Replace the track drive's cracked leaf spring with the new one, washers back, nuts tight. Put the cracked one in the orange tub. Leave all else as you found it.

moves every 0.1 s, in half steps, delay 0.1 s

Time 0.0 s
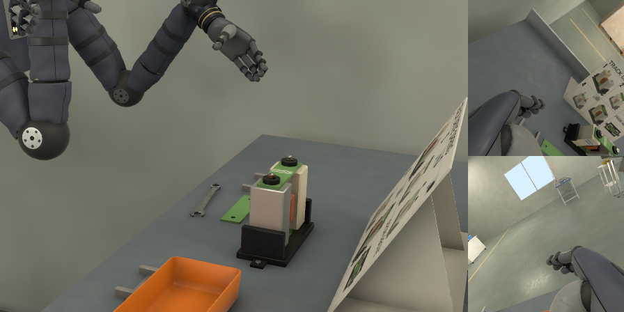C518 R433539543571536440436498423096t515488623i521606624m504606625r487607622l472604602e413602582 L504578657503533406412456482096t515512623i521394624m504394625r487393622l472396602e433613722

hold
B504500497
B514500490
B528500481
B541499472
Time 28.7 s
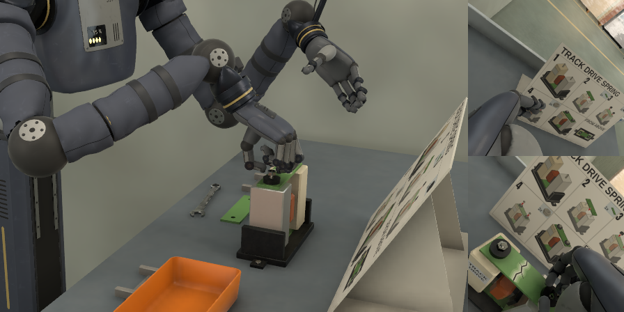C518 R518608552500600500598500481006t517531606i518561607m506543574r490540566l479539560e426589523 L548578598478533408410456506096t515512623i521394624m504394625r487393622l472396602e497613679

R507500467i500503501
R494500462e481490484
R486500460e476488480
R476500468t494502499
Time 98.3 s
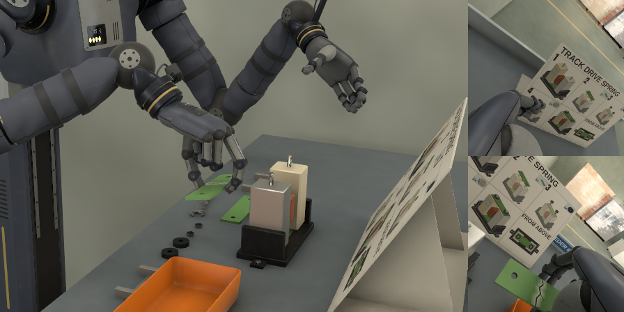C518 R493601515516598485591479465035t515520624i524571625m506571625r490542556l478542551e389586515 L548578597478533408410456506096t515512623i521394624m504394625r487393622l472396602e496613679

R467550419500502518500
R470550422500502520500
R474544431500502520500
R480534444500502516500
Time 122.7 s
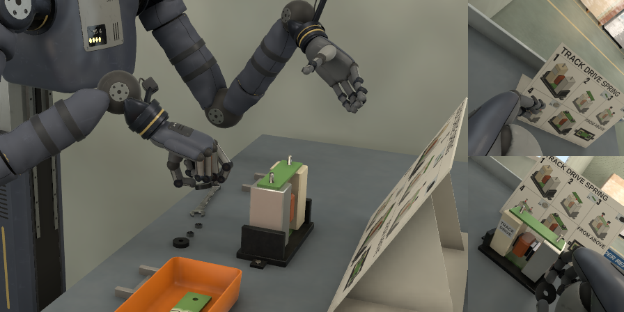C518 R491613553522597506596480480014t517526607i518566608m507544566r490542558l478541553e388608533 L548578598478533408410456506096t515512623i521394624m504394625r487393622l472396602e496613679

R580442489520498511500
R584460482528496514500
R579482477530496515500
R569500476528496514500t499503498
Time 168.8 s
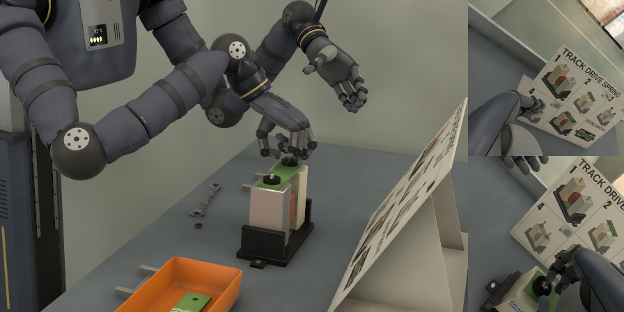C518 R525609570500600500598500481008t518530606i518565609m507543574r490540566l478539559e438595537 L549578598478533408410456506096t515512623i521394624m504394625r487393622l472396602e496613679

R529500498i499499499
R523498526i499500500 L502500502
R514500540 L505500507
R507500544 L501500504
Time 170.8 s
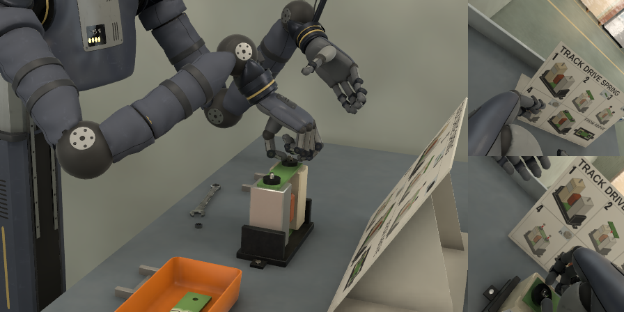C518 R528609572501600501598500481008t515530606i518563608m507543574r490540566l478539559e441594539 L548578597478533408410456506096t515512623i521394624m504394625r487393622l472396602e496613679

R498500500t503500500
R497500493t499500500 L497498493
Rt497499500i499502500
R494480499t498498500i499503500 L498500498
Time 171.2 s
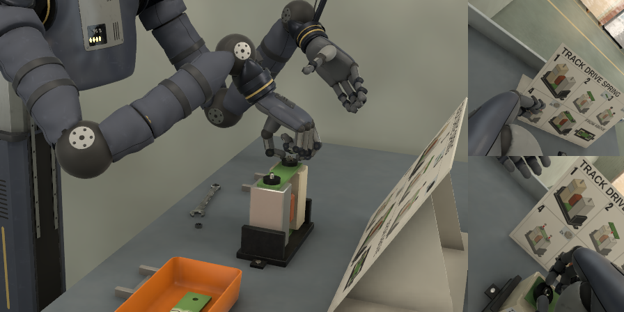C518 R527609572500600500598500481008t519530606i518563608m507543574r490540566l478539559e440595539 L548578598478533408410456506096t515512623i521394624m504394625r487393622l472396602e496613679

R491456502500500498500t499498500
R467452503498500489500
R431470505498500479500 L500500500
R407498506497500475500 L498498500
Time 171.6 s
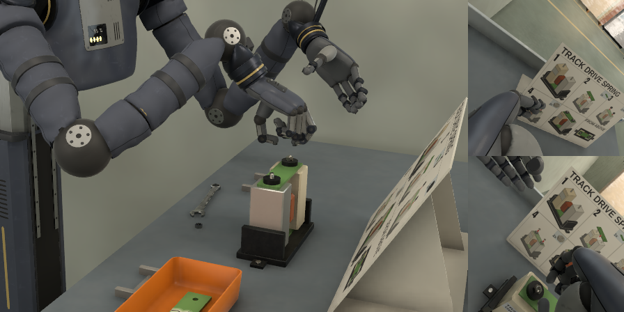C518 R522601573506600499598494481011t517528606i517566608m507543574r490540566l478539559e440594537 L549578598478533408410456506096t515512623i521394624m504394625r487393622l472396602e496613679

R403522503497500477500e398538471
R411544503497500485500e395532475
R424560502499500494500
R435570498502500502500
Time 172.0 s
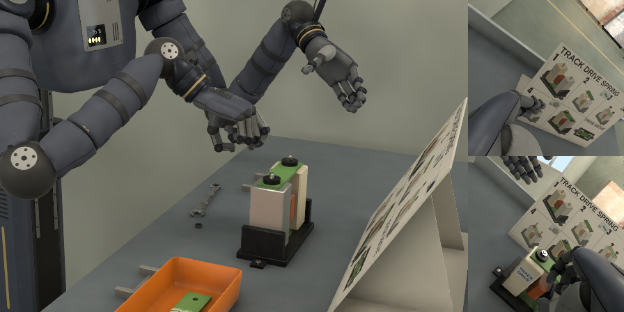C518 R503607573521598497596479481011t517528606i517566608m507543574r490540566l478539559e419601531 L548578597478533408410456506096t515512623i521394624m504394625r487393622l472396602e496613679

R444578496502500509500
R452580493502500517500
R459578493503500523500
R464568494503500523500
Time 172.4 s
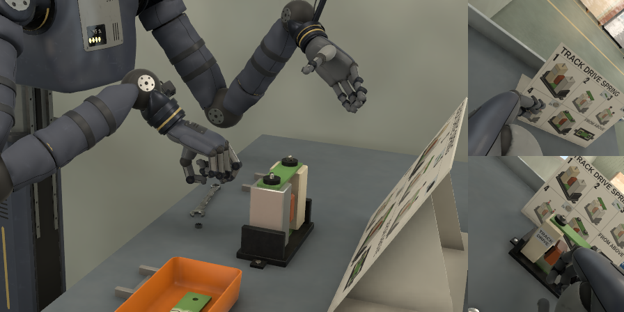C518 R491624572513599499597488481011t517528606i517566608m507543574r490540566l478539559e402605530 L548578597478533408410456506096t515512623i521394624m504394625r487393622l472396602e496613679

R472552496502500521500
R484530497501500513500
R494512499
R498502500500500502500
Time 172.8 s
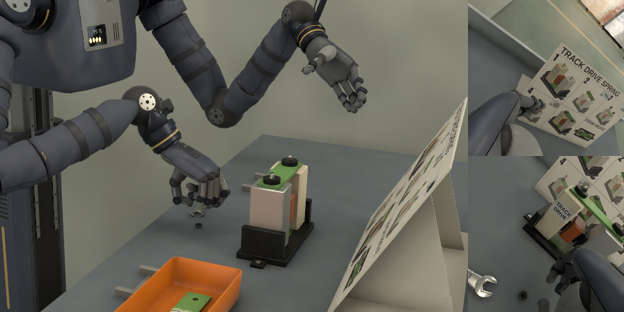C518 R486633572501600500598500481011t517528606i517566608m507543574r490540566l478539559e398605530 L548578598478533408410456506096t515512623i521394624m504394625r487393622l472396602e496613679

hold
hold
R502516509500498500500e500500502
R502532517500496500500e496506507 L500500500
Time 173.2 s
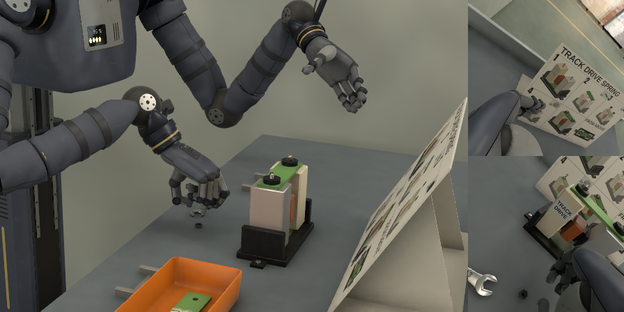C518 R486634572500600500598500481011t517528606i517566608m507543574r490540566l478539559e398605530 L548578598478533408410456506096t515512623i521394624m504394625r487393622l472396602e496613679

R500542516e492510510
R499544512500498500500
R501536506
R502526502500498498500
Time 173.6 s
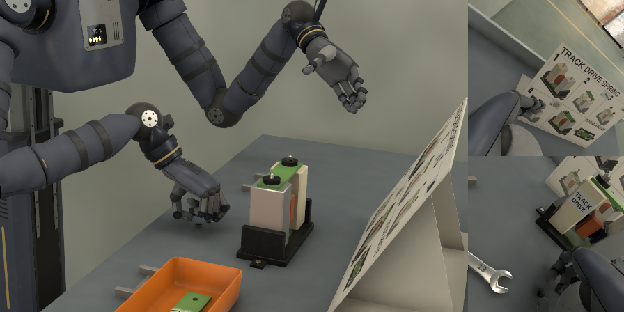C518 R486643575500600500599501483011t517528606i517566608m507543574r490540566l478539559e397607532 L548578598478533408410456506096t515512623i521394624m504394625r487393622l472396602e496613679

R500514502
hold
hold
R500502500
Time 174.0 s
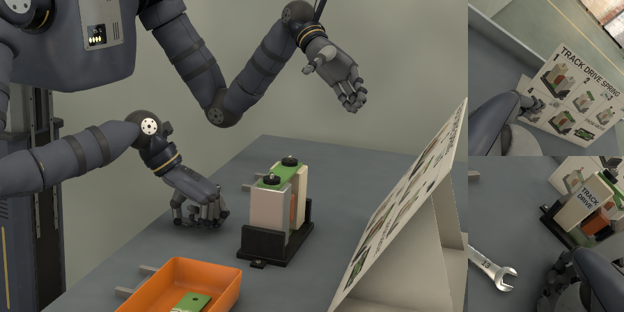C518 R486645575501600500599500483011t517528606i517566607m507543574r490540566l478539559e395607533 L548578598478533408410456506096t515512623i521394624m504394625r487393622l472396602e496613679

Rt500504500i500496500
Rt500505500
Ri500496500
Ri500496500
Rt500501500i500496500
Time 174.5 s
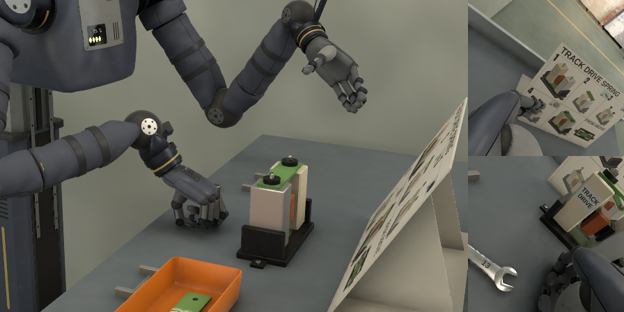C518 R486645575500600500599500483005t517533606i518562607m507543574r490540566l478539559e395607533 L548578598478533408410456506096t515512623i521394624m504394625r487393622l472396602e496613679

Rt500502501i500496501
Rt500503500i500496501
Rt500500499i500499499
Rt501502498i501498498m500500497r500500497l501500498
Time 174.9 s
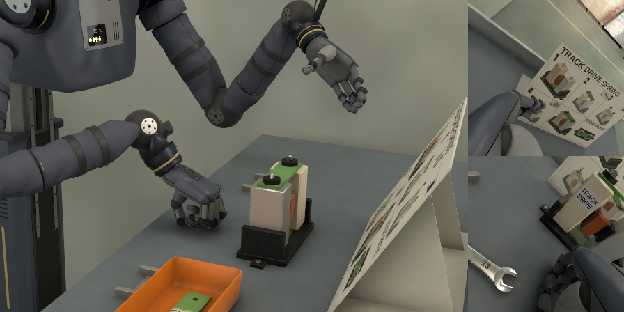C518 R486645575501600500599499483002t517534607i518558608m507543574r490540566l478539559e396607533 L548578598478533408410456506096t515512623i521394624m504394625r487393622l472396602e496613679

Rt501503498i501497498
Rt501504498i501496499m500500497r500500497l501501497
Rm500500497r500500497
Rt500504499m500500497r500500497l500500498
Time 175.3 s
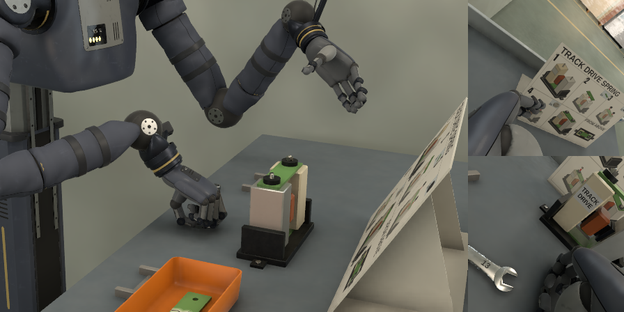C518 R486645575501600500599500483002t518534606i519558607m507543571r490540563l479540557e395607533 L548578598478533408410456506096t515512623i521394624m504394625r487393622l472396602e496613679

Rm500500497r500500497l500500498
Ri500496498m500500497r500500497l500500498
hold
R500494500m500500497r500501498l500501498
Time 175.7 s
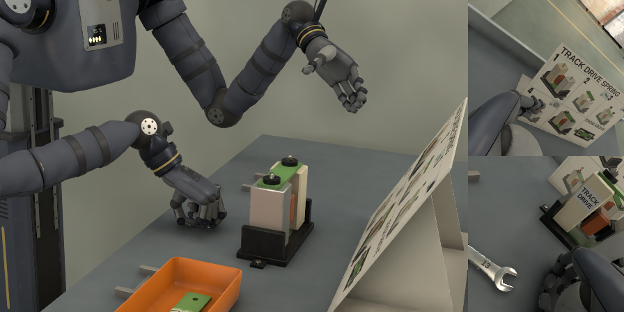C518 R486645575501600500599500483002t518534606i519558607m507543567r490540559l479540554e395607533 L548578598478533408410456506096t515512623i521394624m504394625r487393622l472396602e496613679

R500486500
R500470498
R503456497498500498500m500501498r499501498l500501498
R507440485496500489500
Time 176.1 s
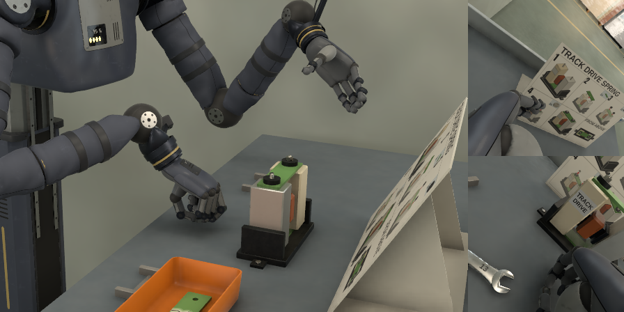C518 R486641575501600500599499484002t518534606i518558607m507543564r491541557l478541552e396607532 L548578597478533408410456506096t515512623i521394624m504394625r487393622l472396602e496613679

R513428476496502481500
R518420467495502476500r500502499
R522416464495502478500
R529416463497502485500e521470470
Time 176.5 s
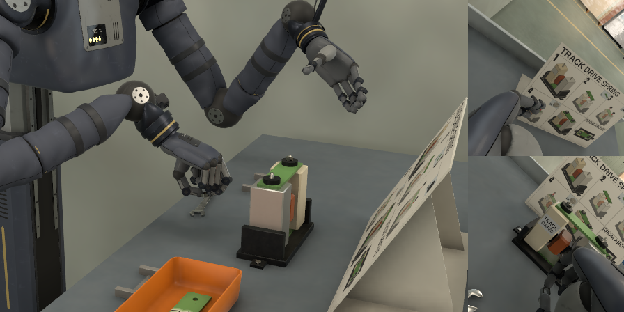C518 R490625569515599497597485483002t518534606i518558607m507544563r490543555l478542551e396604529 L548578597478533408410456506096t515512623i521394624m504394625r487393622l472396602e496613679

R535418463498502491500
R544424461500500500500
R555432457503500507500
R566446453503502513500
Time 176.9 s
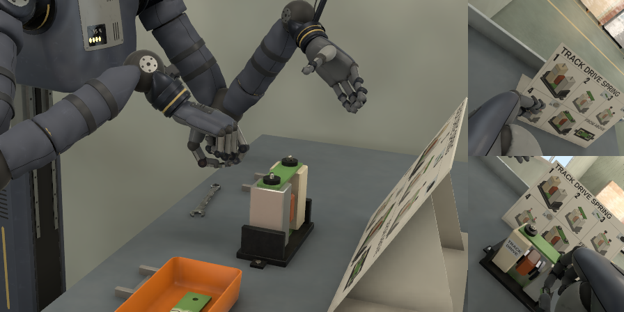C518 R498608561519598496597481482002t518534606i518558607m507544563r490543555l478542551e404597523 L548578598478533408410456506096t515512623i521394624m504394625r487393622l472396602e496613679

R574462451504502519500
R575484455505502522500
R568502460504502519500
R545518473501500513500
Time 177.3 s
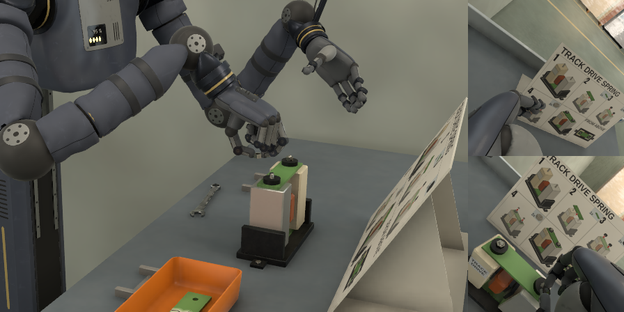C518 R513602551504600499598496480002t518534606i518558607m507544563r490543555l478542551e421590522 L549578598478533408410456506096t515512623i521394624m504394625r487393622l472396602e496613679

R521526486501500504500
R505520495
hold
hold
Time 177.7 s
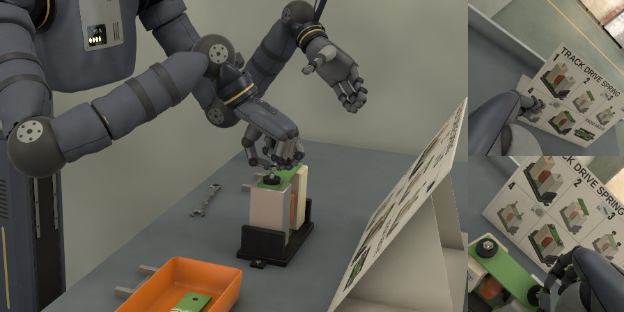C518 R518606548500600500598500480002t518534606i518558607m507544563r490543555l478542551e426589524 L548578597478533408410456506096t515512623i521394624m504394625r487393622l472396602e496613679

hold
R502506502
R502510502500500502500
R500510502
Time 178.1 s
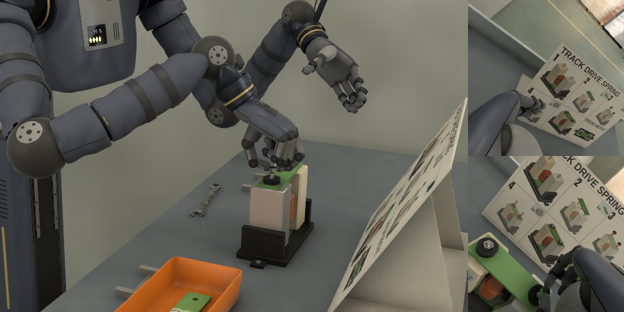C518 R518607548500600500598500480002t518534606i518558607m507544563r490543555l478542551e425589524 L549578598478533408410456506096t515512623i521394624m504394625r487393622l472396602e496613679

R500506500
hold
R502504498
R503500497
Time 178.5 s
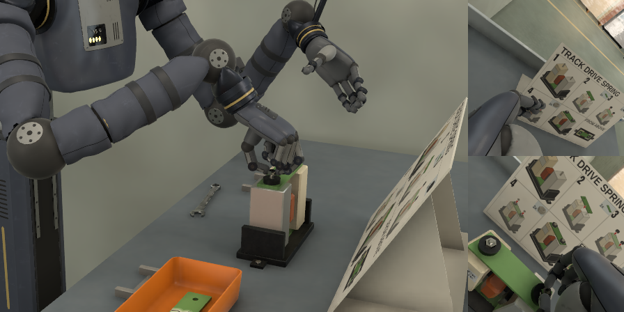C518 R518608548500600500598500480002t518534606i518558607m507544563r490543555l478542551e425590524 L548578598478533408410456506096t515512623i521394624m504394625r487393622l472396602e496613679

R501500496
hold
R498500498
R498500500
R498500502
R500500502
R502500502
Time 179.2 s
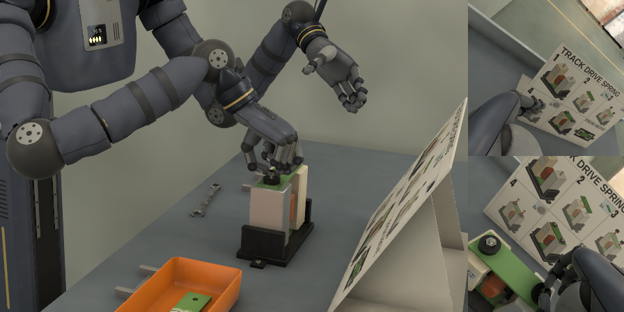C518 R518608548500600500598500480002t518534606i518558607m507544563r490543555l478542551e425590524 L549578598478533408410456506096t515512623i521394624m504394625r487393622l472396602e496613679

hold
R504500501
R506500499
R507500497
R503500495
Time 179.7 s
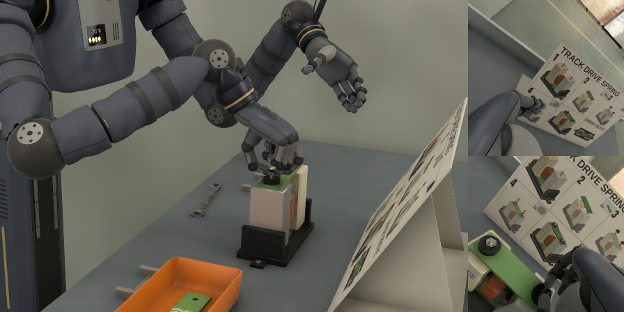C518 R518608548500600500598500480002t518533607i519557607m507544563r490543555l478542551e426590524 L548578598478533408410456506096t515512623i521394624m504394625r487393622l472396602e496613679

R501500494t500506497i500497499m500501500
R497500495
R495500497
R496500499
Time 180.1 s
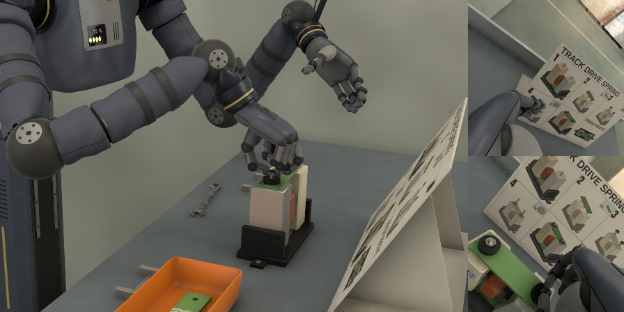C518 R518608548500600500598500481003t518534606i518558607m507545563r490543555l478542551e425590524 L549578598478533408410456506096t515512623i521394624m504394625r487393622l472396602e496613679

R497500503i501496498
R499500504
R501500504
R505500505
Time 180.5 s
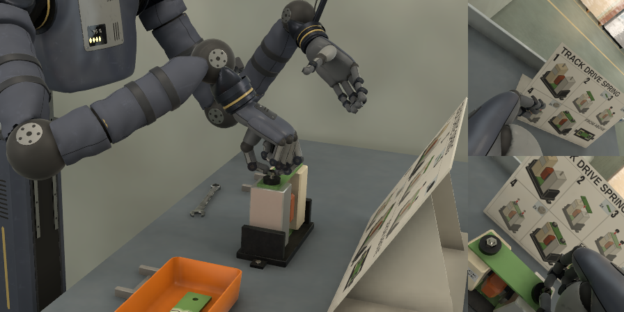C518 R518608548500600500598500480002t517534606i519559608m507545563r490543555l478542551e425590524 L549578597478533408410456506096t515512623i521394624m504394625r487393622l472396602e496613679

R505500503
R504500499
R501500496
hold
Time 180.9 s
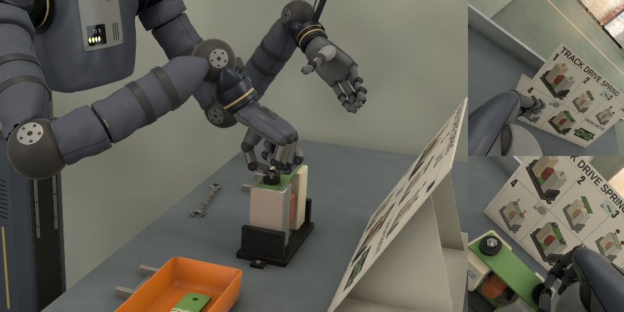C518 R518608549500600500598500480003t517534606i519558608m507545563r490543555l478542551e426590524 L548578597478533408410456506096t515512623i521394624m504394625r487393622l472396602e496613679

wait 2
Rt500502499i500498499
Rt499500500i500499500
Rt500498500i500502500
Rt500497501i500503500
Rt500496500i500504500
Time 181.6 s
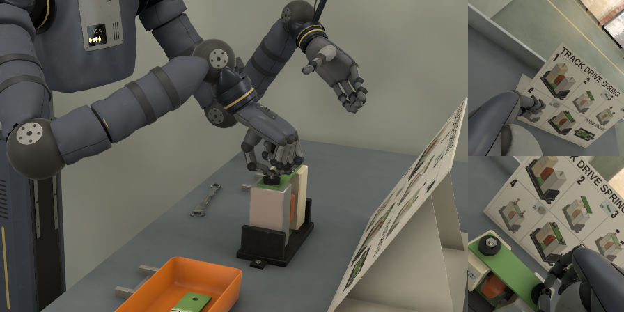C518 R518608548500600500598500480005t517532607i519559608m507545563r490543555l478542551e425590524 L548578598478533408410456506096t515512623i521394624m504394625r487393622l472396602e496613679

hold
Rt500499499i500502500m500499502r500499501l500499501
Rt500501500i499502500m500499505r500497503
Rm500500506r500499505l501498505
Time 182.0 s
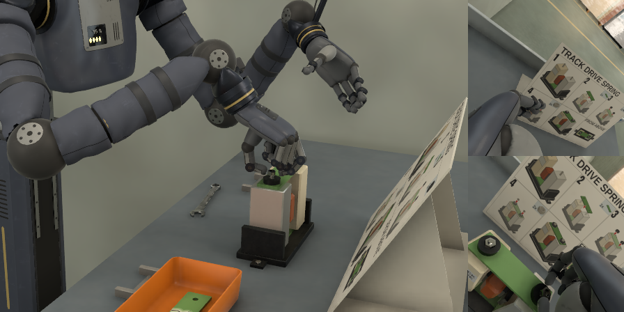C518 R518608548500600500598500480009t517529606i518563608m507545564r490542556l478541551e425590524 L549578598478533408410456506096t515512623i521394624m504394625r487393622l472396602e496613679

Rt500501500m500500506r500499504l501499504
Rm500500505r500499506l501499506
Rm500499505
Rm500500502r500500504l500499503
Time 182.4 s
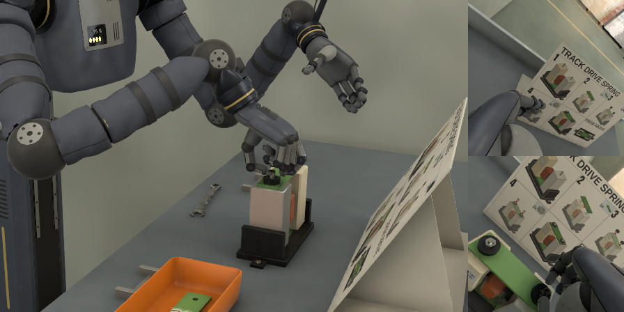C518 R518608548500600500598500480009t517530607i518564608m507544572r490540563l479540557e425590524 L549578597478533408410456506096t515512623i521394624m504394625r487393622l472396602e496613679

R496500509m500500502r500500502
R490504526l500500501
R487504522
R485502495
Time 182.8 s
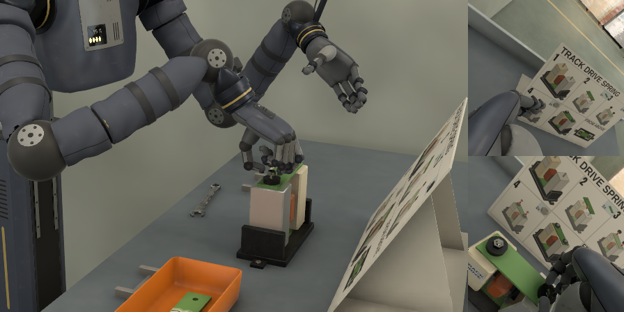C518 R517608552500600500598500480009t517530606i518564608m507544574r490540566l479539559e425591525 L549578597478533408410456506096t515512623i521394624m504394625r487393622l472396602e496613679

R488502471
R492502461
R505502460
R522500476i500497499
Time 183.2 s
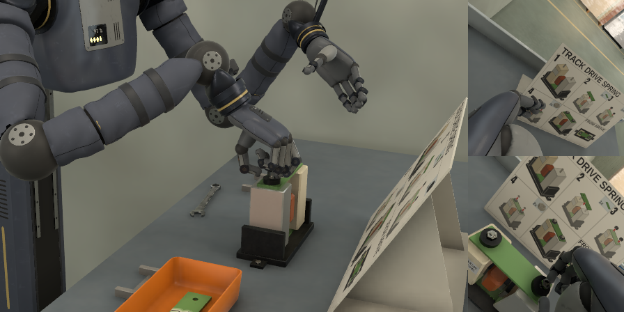C518 R515609546499600500598500480009t517530606i517565608m507544574r490540566l479539560e422590523 L549578598478533408410456506096t515512623i521394624m504394625r487393622l472396602e496613679

R531498499
R526500522
R515500534
R505500540
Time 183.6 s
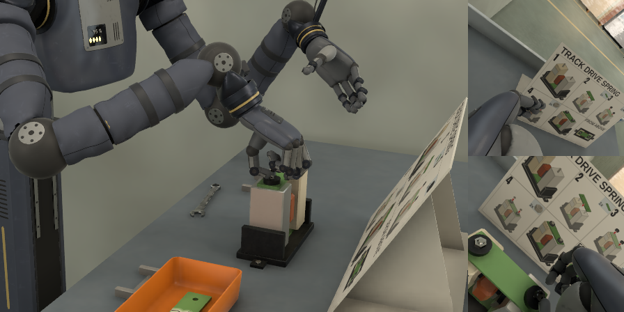C518 R520609546499600500598501480010t514528607i518564608m507544574r490540566l479539560e426590524 L549578597478533408410456506096t515512623i521394624m504394625r487393622l472396602e496613679

R495500540t505503499e507502506
R485498531t506504498 L505502505
R474500507t502502499
R474500480
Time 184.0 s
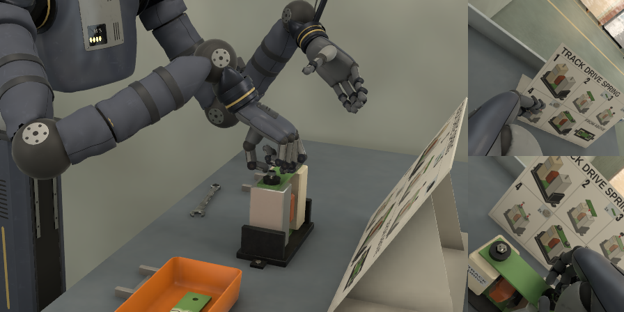C518 R518609553500600500598500480008t518531606i518563608m507544574r490540566l479539560e427590525 L549578598478533408410456506096t515512623i521394624m504394625r487393622l472396602e496613679

R482500463t499499500 L495498495
R492500461
R504502464
R521500478
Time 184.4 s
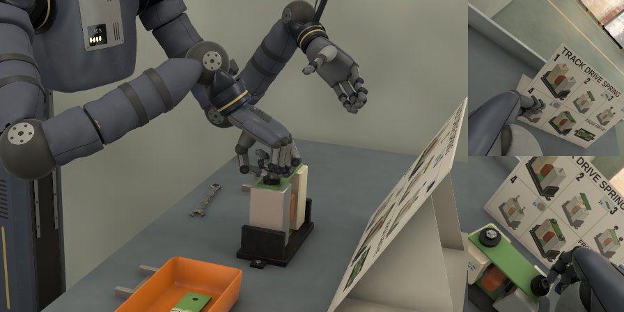C518 R515609546500600500598500480009t518530606i518564608m507544574r490540566l479539560e422590523 L549578598478533408410456506096t515512623i521394624m504394625r487393622l472396602e496613679

R529500498 L498498500
R526500520
R517500534
R507498541
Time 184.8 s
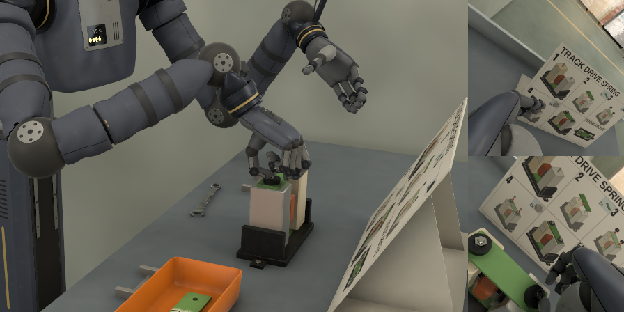C518 R520609546499600500598501480009t514529607i518563608m507544574r490540566l479539560e426589524 L548578597478533408410456506096t515512623i521394624m504394625r487393622l472396602e496613679

R497498542t505501499
R484500535t507502499 L505502507
R475502509
R476500480500500500500t500501500
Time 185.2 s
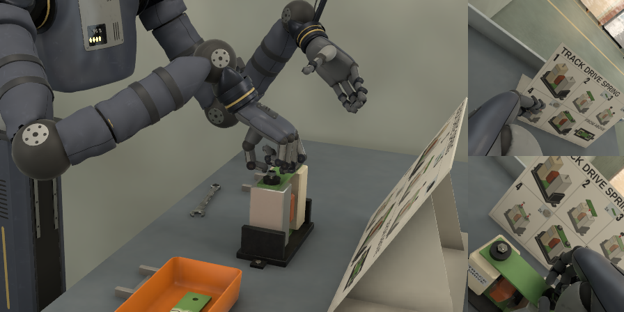C518 R518609553500600500598500480008t518530606i518563608m507544574r490540566l479539560e427591526 L549578598478533408410456506096t515512623i521394624m504394625r487393622l472396602e496613679

R482500463t499500500 L495498495
R491500459
R504502464
R521500478 L498500498
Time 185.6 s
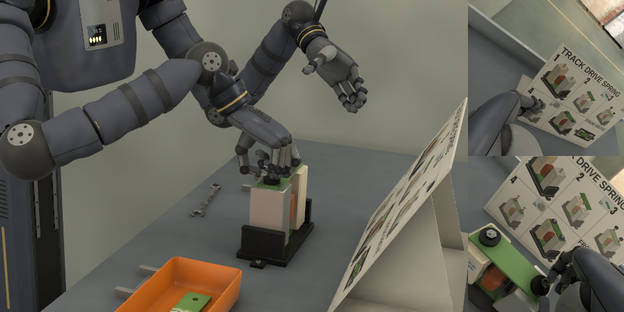C518 R515609546500600500598500481009t518530606i518564608m507544574r490540566l479539560e422590523 L549578598478533408410456506096t515512623i521394624m504394625r487393622l472396602e496613679

R529498498
R526500520 L502500500
R517500534
R507498541
